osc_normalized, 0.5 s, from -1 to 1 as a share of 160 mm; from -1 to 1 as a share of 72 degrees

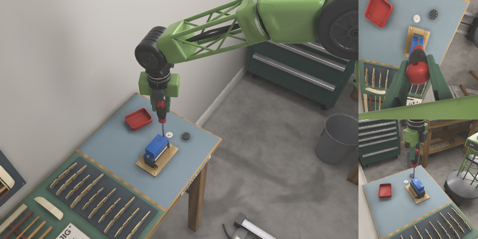R 905 -51 1089, 0 0 -100, -96 -28 0, 31. Base. Camera 599 541 1886, 24 -57 -79, -93 -37 -1

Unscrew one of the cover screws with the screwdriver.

[-0.003, -0.007, 0.001, -0.004, 0.003, 0.604, 1.00, 0.000, 0.000, 0.000]
